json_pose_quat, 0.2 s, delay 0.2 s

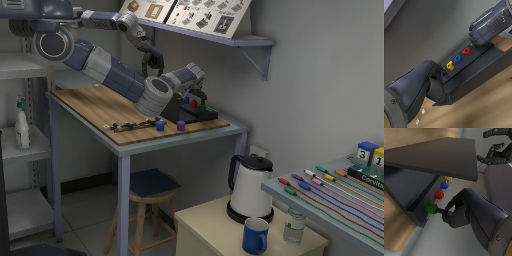R 704 -15 943, 81 14 -57, -16 99 1, 3, tips 16 34 124, 16 58 125, 7 45 63, -10 42 56, -22 42 51. L 553 149 1007, 0 0 -100, -100 0 0, 27, tips 15 -18 124, 15 -76 126, 7 -43 74, -10 -40 66, -21 -39 59. Base. Camera -171 -1325 1368, 51 79 -34, 85 -51 8
{"right": {"position": [0.704, -0.015, 0.943], "rotation": [0.463, -0.069, 0.883, 0.043], "gripper": 0.003, "thumb": [0.016, 0.034, 0.124], "index": [0.016, 0.058, 0.125], "middle": [0.007, 0.045, 0.063], "ring": [-0.010, 0.042, 0.056], "little": [-0.022, 0.042, 0.051]}, "left": {"position": [0.553, 0.149, 1.007], "rotation": [0.002, -0.707, 0.708, 0.001], "gripper": 0.027, "thumb": [0.015, -0.018, 0.124], "index": [0.015, -0.076, 0.126], "middle": [0.007, -0.043, 0.074], "ring": [-0.010, -0.040, 0.066], "little": [-0.021, -0.039, 0.059]}, "base": [0.000, 0.000, 0.000]}

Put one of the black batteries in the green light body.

{"right": {"position": [0.704, -0.016, 0.939], "rotation": [0.464, -0.069, 0.882, 0.043], "gripper": 0.000, "thumb": [0.017, 0.042, 0.122], "index": [0.017, 0.051, 0.123], "middle": [0.007, 0.044, 0.063], "little": [-0.021, 0.041, 0.051]}, "left": {"gripper": 0.026, "index": [0.015, -0.076, 0.125]}}
